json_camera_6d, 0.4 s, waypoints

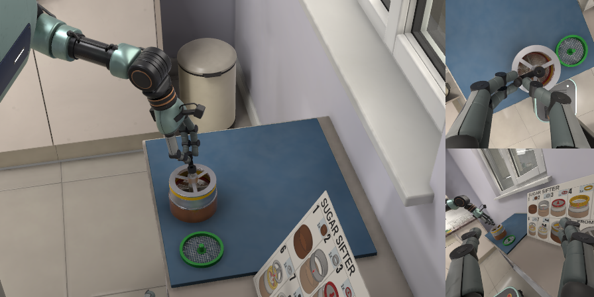R -63 289 1198, 51 -53 68, 79 59 -15, 126, tips 0 -75 146, 12 74 147, -12 74 147. L -78 12 1657, 30 74 60, -31 67 -67, 6, tips 0 12 145, 12 -11 147, -12 -11 147. Camera 1266, 0 -74 -67
{"right": {"position": [-0.063, 0.289, 1.198], "rotation": [0.323, -0.614, -0.720, 0.795, 0.589, -0.146], "gripper": 0.126, "thumb": [0.000, -0.075, 0.146], "index": [0.012, 0.074, 0.147], "middle": [-0.012, 0.074, 0.147]}, "left": {"position": [-0.078, 0.012, 1.657], "rotation": [0.900, -0.019, -0.435, -0.311, 0.670, -0.674], "gripper": 0.006, "thumb": [0.000, 0.012, 0.145], "index": [0.012, -0.011, 0.147], "middle": [-0.012, -0.011, 0.147]}}

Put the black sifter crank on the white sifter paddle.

{"right": {"position": [-0.063, 0.289, 1.198], "rotation": [0.322, -0.615, -0.720, 0.795, 0.588, -0.147], "gripper": 0.126, "thumb": [0.000, -0.075, 0.146], "index": [0.012, 0.074, 0.147], "middle": [-0.012, 0.074, 0.147]}, "left": {"position": [-0.078, 0.012, 1.657], "rotation": [0.900, -0.019, -0.435, -0.311, 0.670, -0.674], "gripper": 0.017, "thumb": [0.000, 0.019, 0.146], "index": [0.012, -0.019, 0.147], "middle": [-0.012, -0.019, 0.147]}}
